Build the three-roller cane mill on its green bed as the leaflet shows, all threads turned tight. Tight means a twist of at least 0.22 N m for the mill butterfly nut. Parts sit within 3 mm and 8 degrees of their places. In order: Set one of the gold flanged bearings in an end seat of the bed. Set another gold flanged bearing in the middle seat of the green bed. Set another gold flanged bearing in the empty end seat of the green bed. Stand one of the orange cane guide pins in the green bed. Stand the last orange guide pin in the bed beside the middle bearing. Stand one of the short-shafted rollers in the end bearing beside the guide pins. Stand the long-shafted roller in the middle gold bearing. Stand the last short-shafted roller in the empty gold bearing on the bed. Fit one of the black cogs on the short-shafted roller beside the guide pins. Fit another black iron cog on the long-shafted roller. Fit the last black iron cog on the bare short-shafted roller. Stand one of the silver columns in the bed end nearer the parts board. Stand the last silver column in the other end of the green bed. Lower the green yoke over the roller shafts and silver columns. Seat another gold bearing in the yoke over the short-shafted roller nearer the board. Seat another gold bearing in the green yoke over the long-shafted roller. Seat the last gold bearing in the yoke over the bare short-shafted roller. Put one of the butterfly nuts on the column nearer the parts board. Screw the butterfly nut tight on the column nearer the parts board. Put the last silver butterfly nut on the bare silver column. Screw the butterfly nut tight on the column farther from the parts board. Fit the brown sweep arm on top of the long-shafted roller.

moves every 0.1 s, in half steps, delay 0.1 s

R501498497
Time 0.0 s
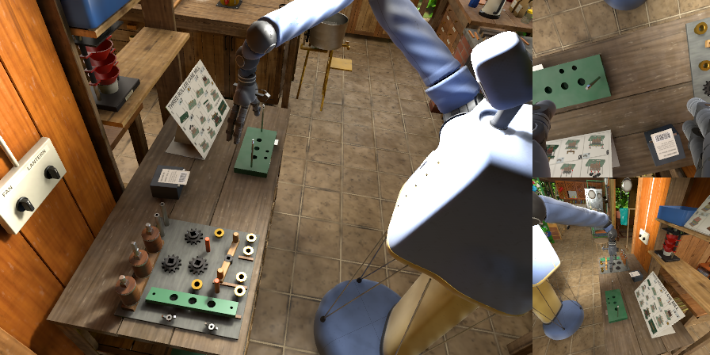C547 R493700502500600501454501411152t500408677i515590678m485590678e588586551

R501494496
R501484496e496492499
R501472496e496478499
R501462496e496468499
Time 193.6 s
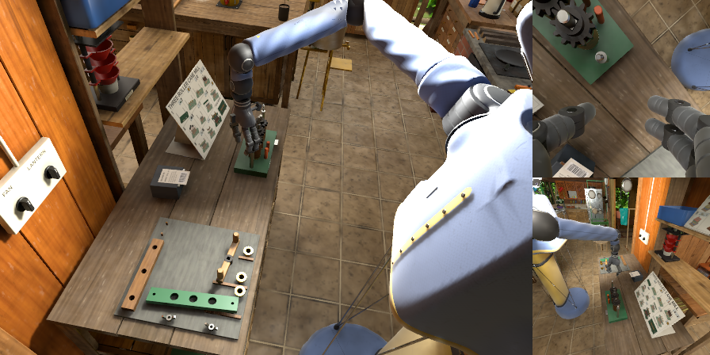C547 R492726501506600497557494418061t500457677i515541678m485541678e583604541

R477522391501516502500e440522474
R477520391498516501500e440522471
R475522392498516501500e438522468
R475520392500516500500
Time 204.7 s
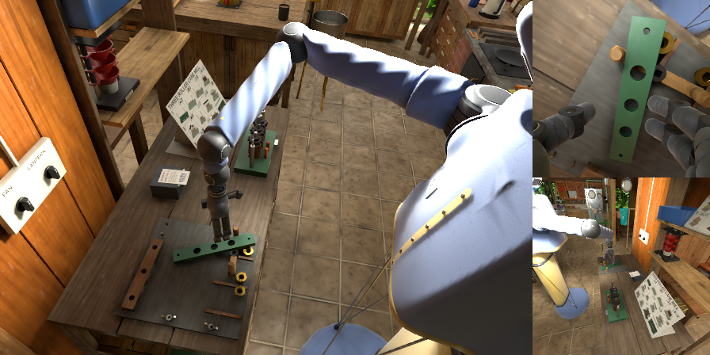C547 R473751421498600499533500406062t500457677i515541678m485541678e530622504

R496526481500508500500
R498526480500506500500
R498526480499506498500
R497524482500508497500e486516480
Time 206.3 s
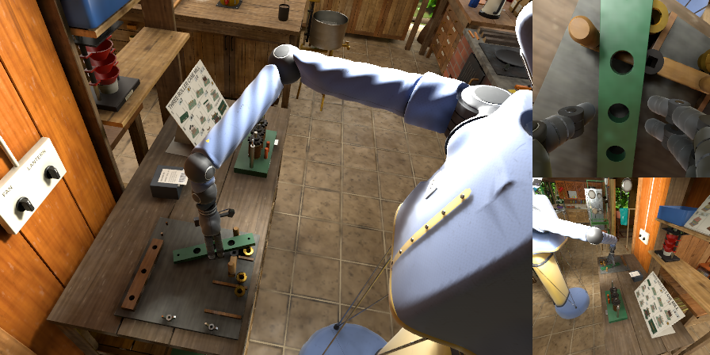C547 R471771414509599492525490404062t500457677i515541678m485541678e525638496

R503510498
hold
hold
Rt500504500i500496500m500496500
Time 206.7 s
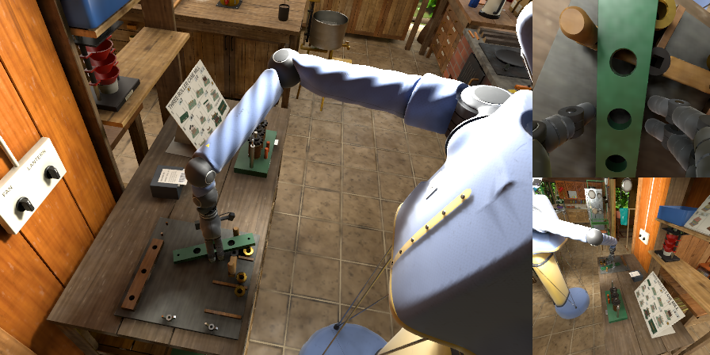C547 R471773414508599492525490404062t500457676i515541678m485541678e525639495

Rt500505500i500495500m500495500
Ri500495500m500495500
Rt500505500i500495500m500495500
Rt500505500i500495500m500495500
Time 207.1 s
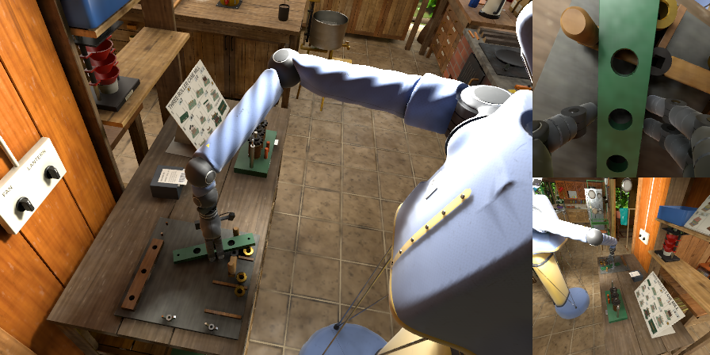C547 R471773414508599492525490404053t500461676i515537678m485537678e525638495

Ri500495500m500495500
Rt500504499i500497499m500497499
Rt500515496i500489497m500489497
Rt500525492i500481494m500481494
Rt500528491i500479494m500479494
Rt500528491i500478494m500478494
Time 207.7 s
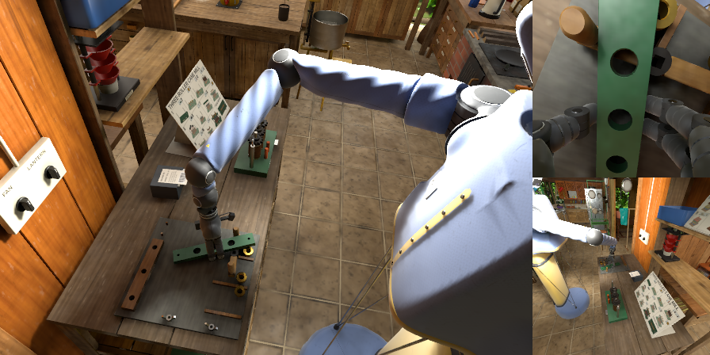C547 R471773414508599492525490404046t500465676i515533678m485533678e525639495

R502494496
R502490496
R500488497
R500484497
R500482497
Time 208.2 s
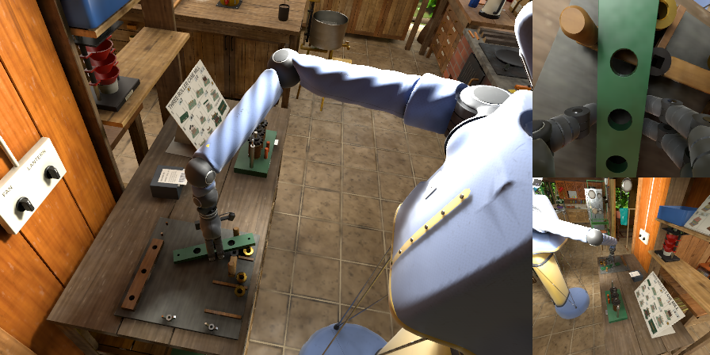C547 R471773414508599492525490404046t500465676i515533678m485533678e525639496

R502480499
R502478499
R500478497
R500474497
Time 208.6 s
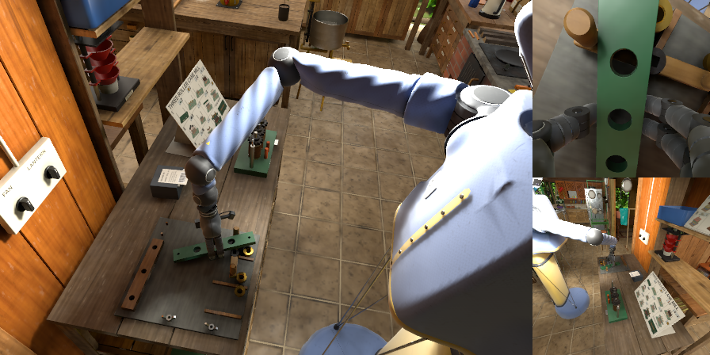C547 R471771414508599492525490404046t500465676i515532678m485533678e526638496

hold
hold
hold
R499486498
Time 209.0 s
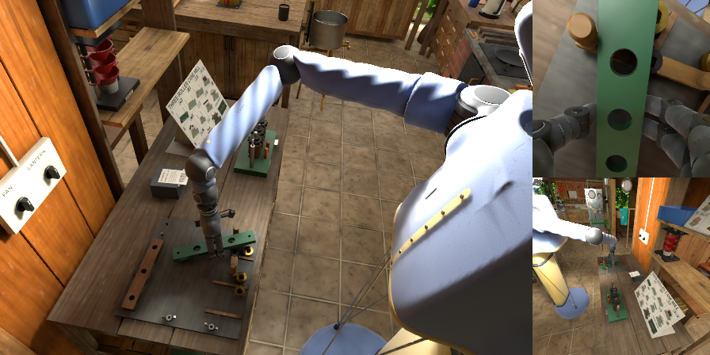C547 R471769414508599492525490404046t500465676i515532678m485533678e526636497

R500482497
R500480497
R500482497
R500482497
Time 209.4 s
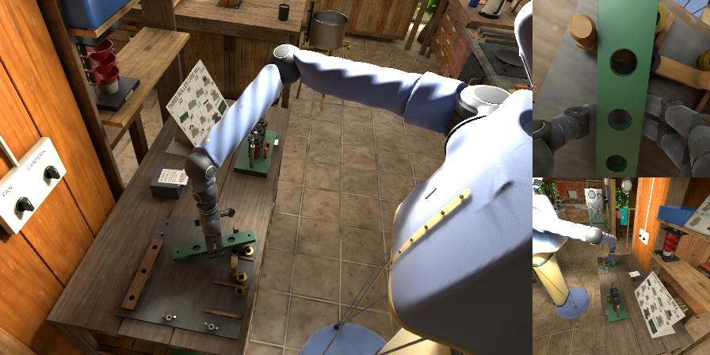C547 R471768414508599492525490404046t500465676i515532678m485533678e526636497

R502480499
R502478499
R502474499500498500500
R502464499501496502500e500480503
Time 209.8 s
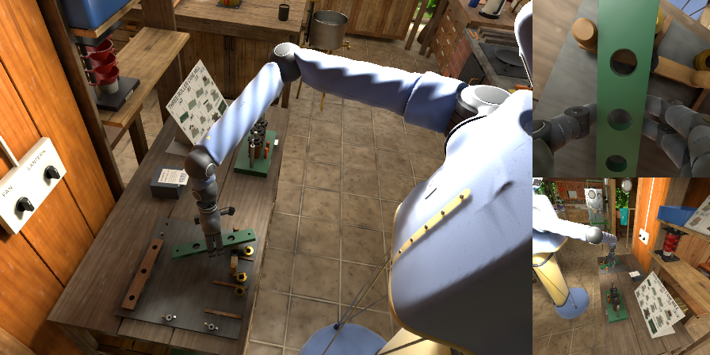C547 R471765414508599492525490404046t500465676i515532678m485533678e526634497

R503452500500492503500e503474508
R505436507500488503500e509462516
R507420520500484503500e516444526
R513408540501482504500e528434539
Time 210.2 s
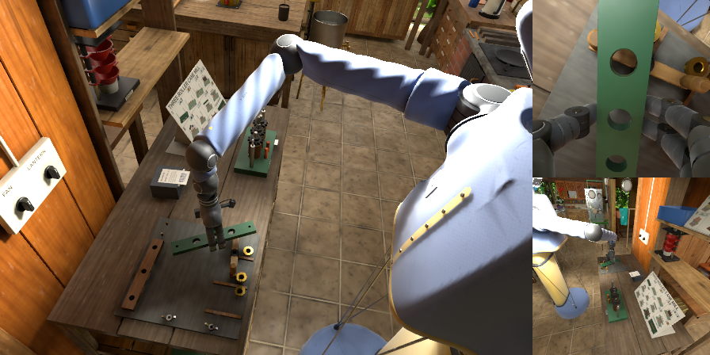C547 R471756416507599492532490406046t500465676i515532678m485533678e527629499

R519406558501478504500
R523414574501478504500
R526428585500478503500
R526442592500478503500
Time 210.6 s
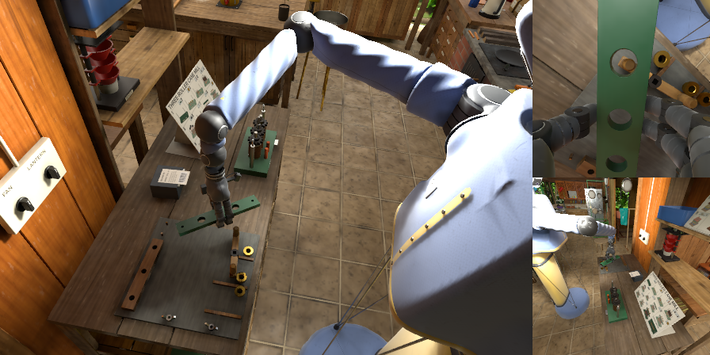C547 R475739430504600493547492412045t500465676i515532678m485533678e536615510

R527450596501478504500e572456560
R529460600501478504500e576460559
R529462600501478504500e579470557
R530470601501478504500e579484552
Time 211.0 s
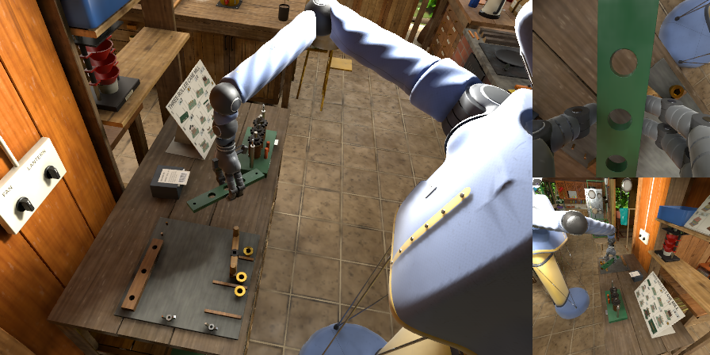C547 R481731451502600493561493421045t500465676i515532678m485533678e552607524

R531474603501476504500e578492548
R530474604502478503500e578486545
R531476603503478505500e577488539
R530474601502478506500e581490538
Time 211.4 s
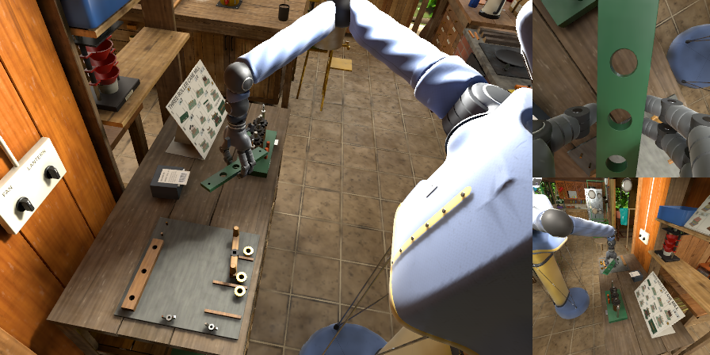C547 R488727475501600493574495433045t500465676i515532678m485533678e570604535

R530474601502478506500e578494533
R531474603503478505500e574492528
R528474602503478505500e572492525
R528474602502478503500e571496524
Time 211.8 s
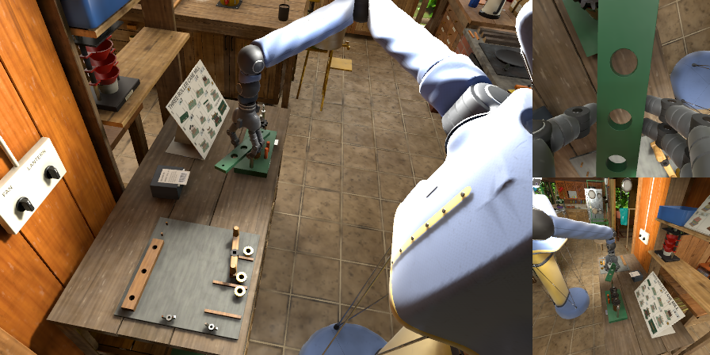C547 R494724498498600494585499447045t500465676i515532678m485533678e587601543

R530474601502478503500e565498520
R531474603503478505500e567500519
R531474603503478505500e559500514
R530474601503480505500e558500513
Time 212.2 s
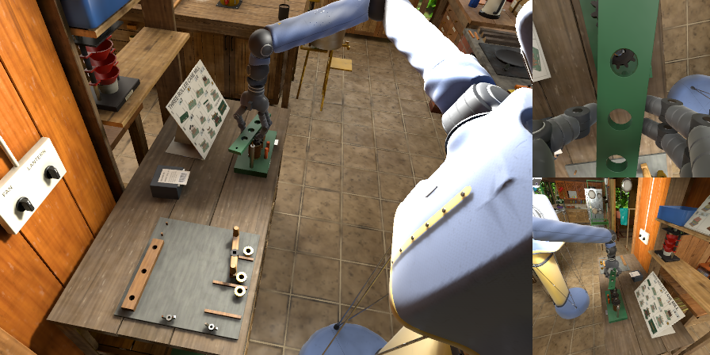C547 R500721521496600494593502462045t500465676i515532678m485533678e603601548

R528474598503480505500e551502510
R528476591505480504500e542500507
R525482580505482504500e533506506
R518492563502486503500e522506504
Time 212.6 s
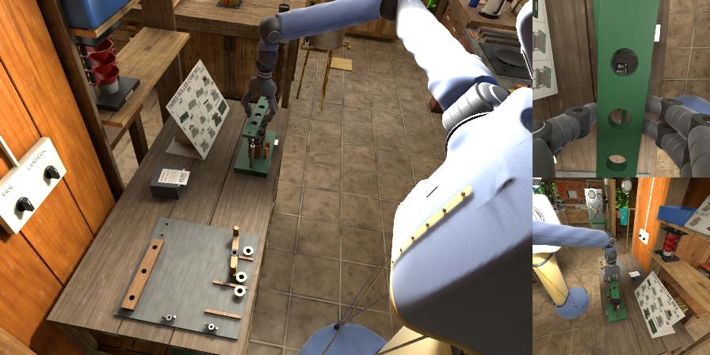C547 R506718542494600495597505477045t500465676i515533678m485533678e615601550

R514504544502490503500e508506501
R508510521
R505512504
R502504496502500499500
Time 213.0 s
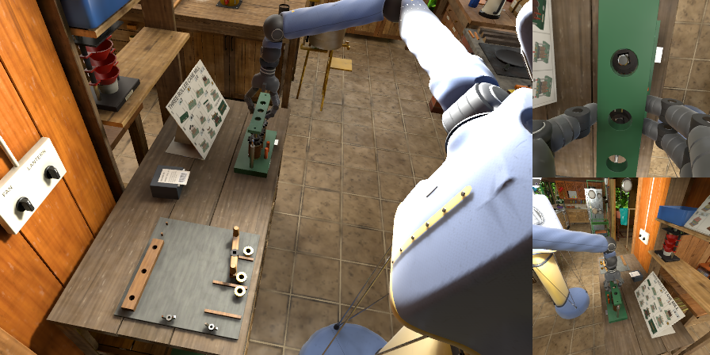C547 R509721551492600495598507484045t500465676i515533678m485533678e620602551

hold
hold
hold
hold
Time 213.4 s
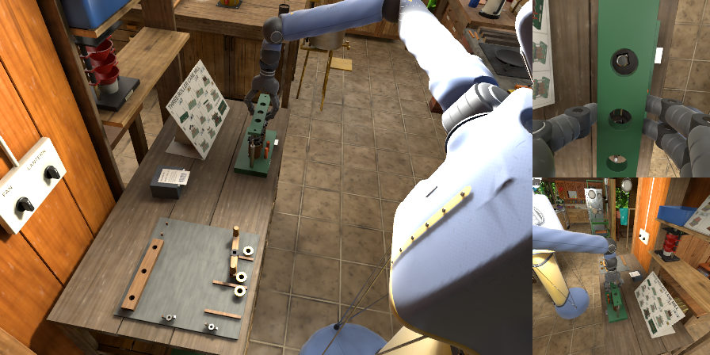C547 R509723551493600496598506484045t500465676i515533678m485533678e619603551

hold
hold
hold
R502486496
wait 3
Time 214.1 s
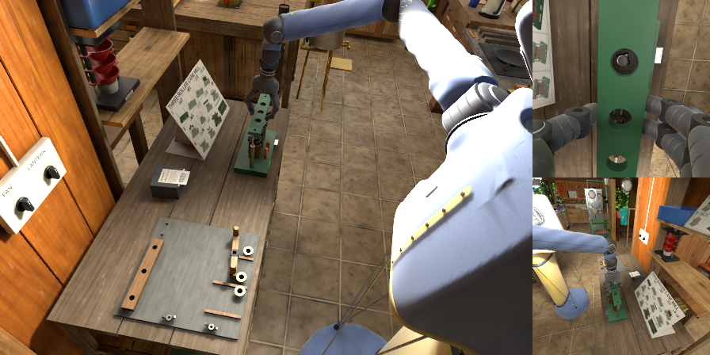C547 R509722551493600496598506484045t500465676i515533678m485533678e619603551

R498504497501500502500
R494518495
R495520496501500502500
R499514496
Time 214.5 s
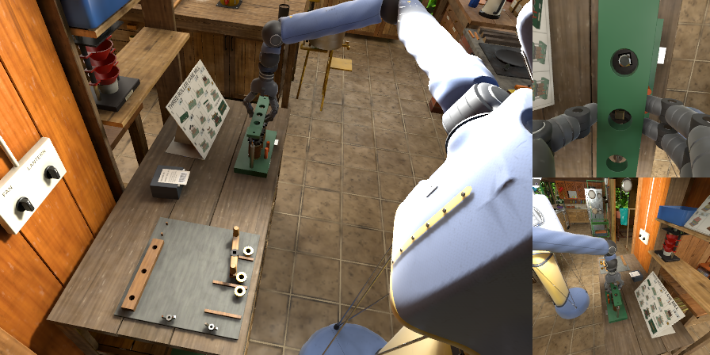C547 R507726551492600496598507484045t500465676i515533678m485533678e618604551

R502502496
hold
hold
hold
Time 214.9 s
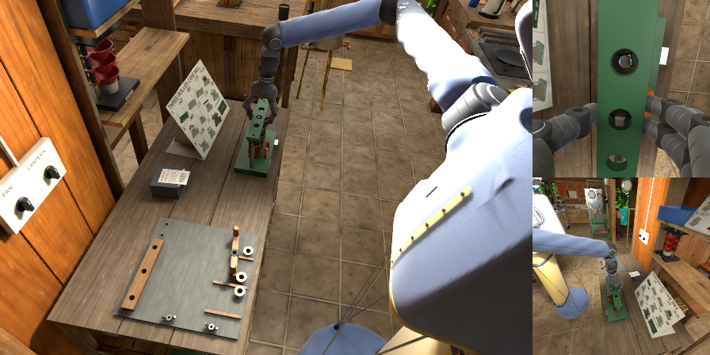C547 R507729551492600497598507484045t500465676i515533678m485533678e617605551

hold
R502494499
R502498499500502500500
R502498499
R502498496
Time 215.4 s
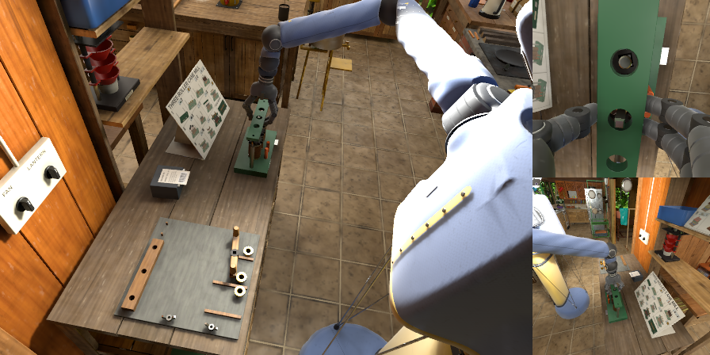C547 R507730551492600497598507483045t500465676i515533678m485533678e617606551

R502498496
R502498496
R500500497
R500500497
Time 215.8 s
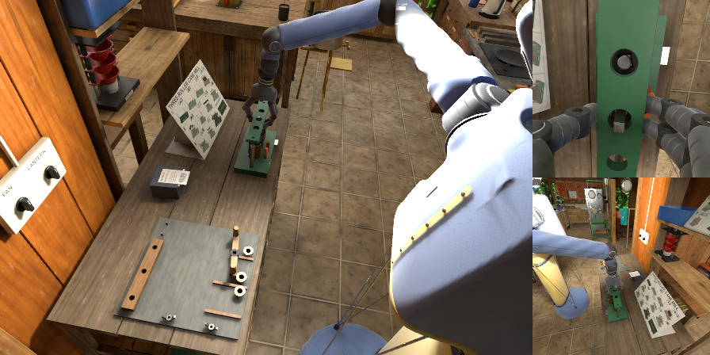C547 R507732551492600497598507483045t500465676i515533678m485533678e616606551

R502498499
R503498498
R503498498
R503500498
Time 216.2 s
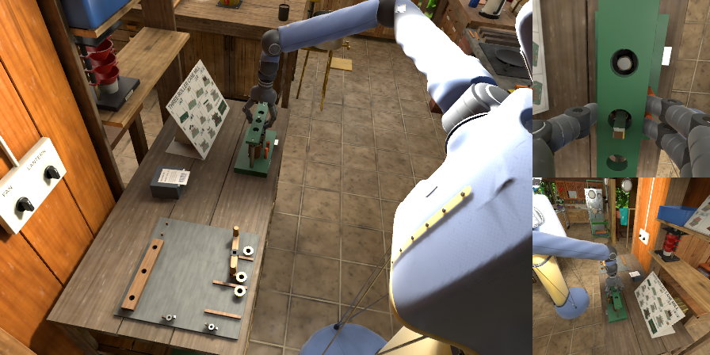C547 R507734551492600497598507483045t500465676i515533678m485533678e616607551

R500498497e486500498
R500498497e486500498
R503500498e492504499
R503504498e489508498
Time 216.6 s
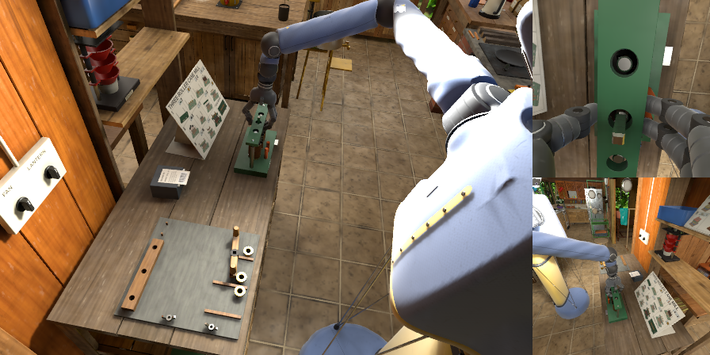C547 R507736551492600497598507483045t500465676i515533678m485533678e615607550

R503506498e489506498
R508500497i500487496m500484495
R509498496
R509496496500500497500i500491497m500487496
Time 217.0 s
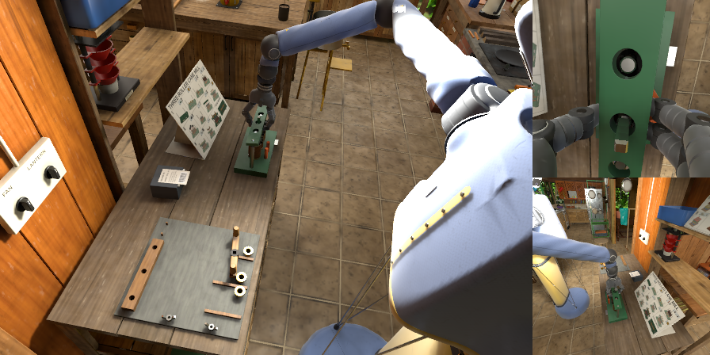C547 R506738551491600497598509483031t500470675i515523676m485525676e615608550

hold
hold
R508496497
R503496498
R505496497
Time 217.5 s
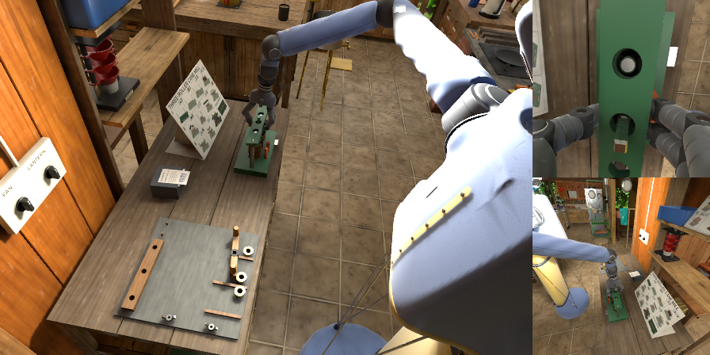C547 R506738551490600497598509483031t500471675i515523676m485525676e615608551

R512496496t500525491i500486496m500483495
R517496496
R517496496
R512496496
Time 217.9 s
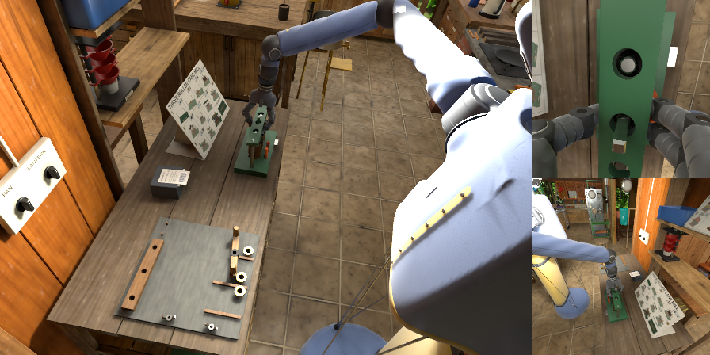C547 R506738551490599497598509483029t500470675i515521676m485523676e616608551

R509498496
R509502496t500527490i500489497
R509504496
R509508496
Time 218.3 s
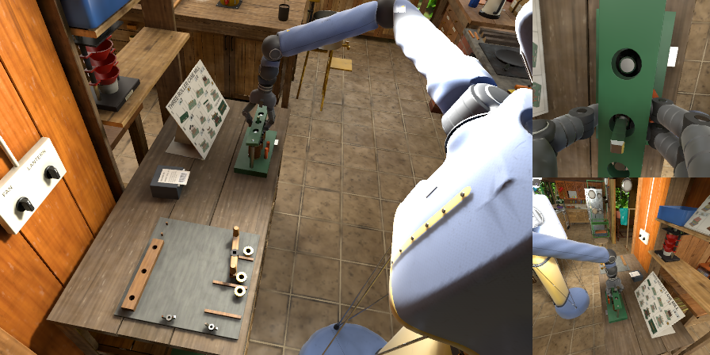C547 R506739551490599497598509483028t500471675i515520675m485522676e615608551

R510508497i500493498m500489497
R510512497
R510514497
hold
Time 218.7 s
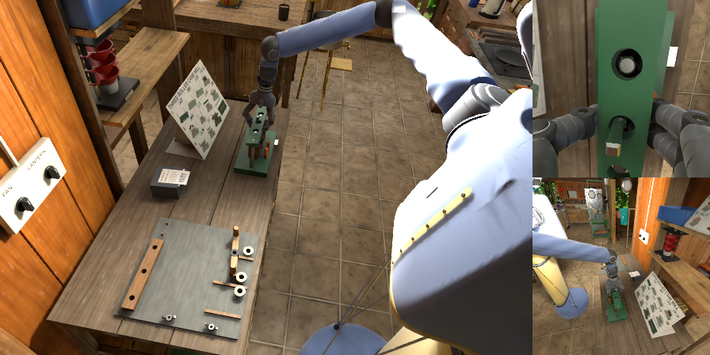C547 R506740551491600497598508483024t500472675i515518675m485520675e613608550

hold
hold
R508508497
R506504498
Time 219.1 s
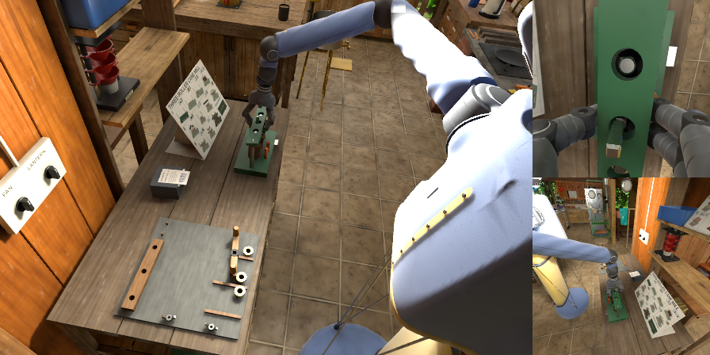C547 R506740551492600497598507483024t500473675i515518675m485520675e612608550

R506502498
R510502497
R517502496
R518502494
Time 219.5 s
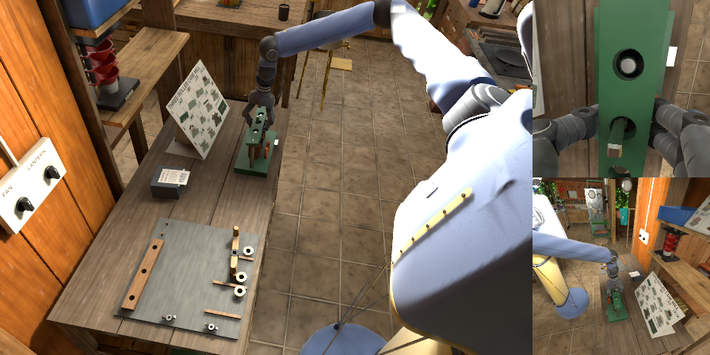C547 R506740551493600497598507483024t500473675i515519675m485520675e612608550

R514502495
R510502497
R510502500
R511502502
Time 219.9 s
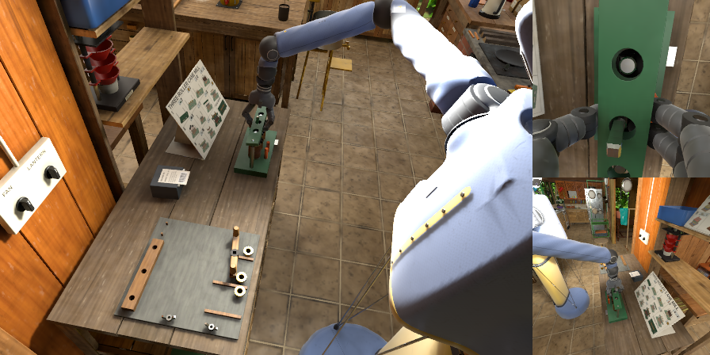C547 R506740551492600497598507483024t500473675i515518675m485520675e613608550

R510502497t500526489
R510502493
R510502490
R511502495
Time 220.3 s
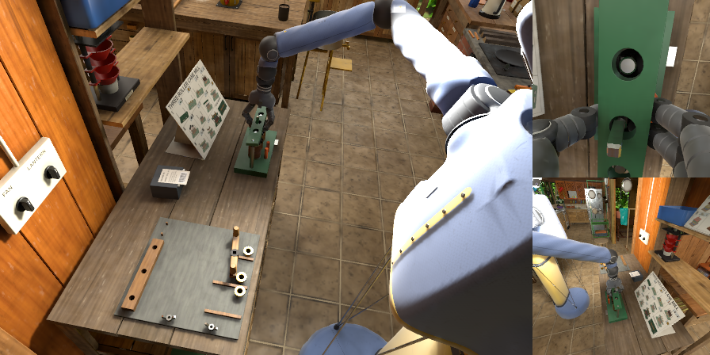C547 R506740551492600497598507483024t500473675i515518675m485520675e613608550

R512504496
R512506496
R512510496
R512514496
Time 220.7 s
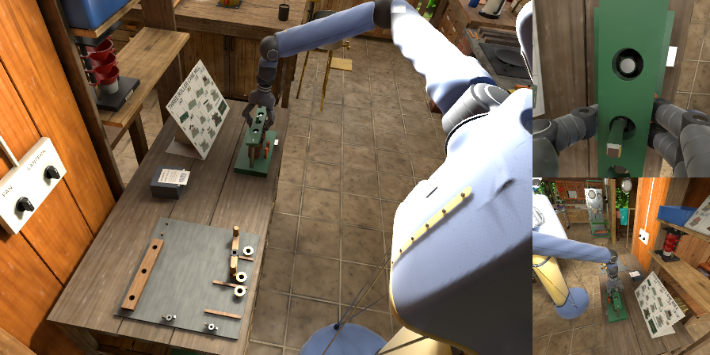C547 R506740551492600497598507483024t500473675i515518675m485520675e613608550

R510518497
R510520497
R510522497t500523491i500489497m500488497
R510524497
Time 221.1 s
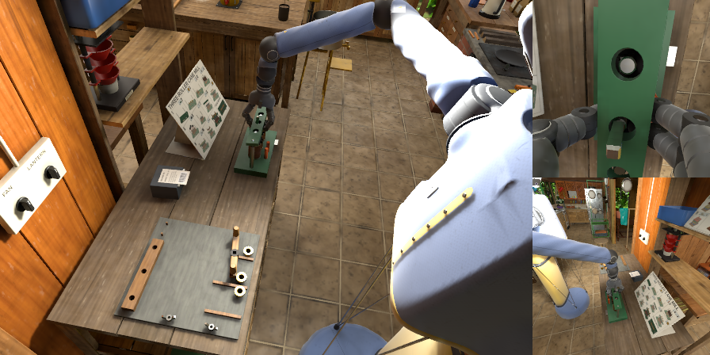C547 R506740551493600497598507483023t500473675i515518675m485520674e612609550

R510526497
R510528497
R502490499
hold
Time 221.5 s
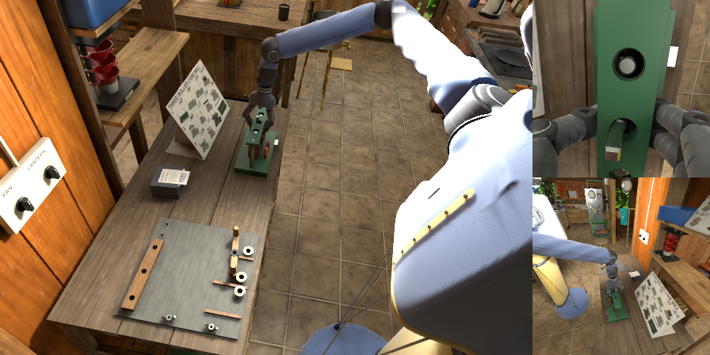C547 R506741551491600497598508483023t500474674i515519674m485521675e612609550

hold
Rt500520492i500486495m500484494
hold
hold
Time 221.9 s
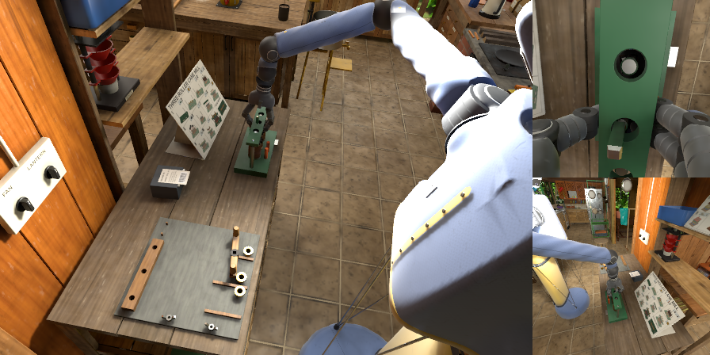C547 R506740551492600497598507483023t500475674i515520676m485522676e613609550

R502494499
R499494498
R496496498
R503496498
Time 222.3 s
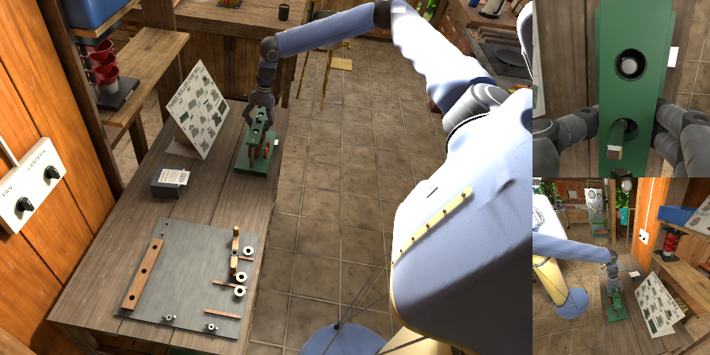C547 R506740551492600497598507483023t500475674i515520676m485522676e613609550

R509496496
R512496496
R508496497
R503496498
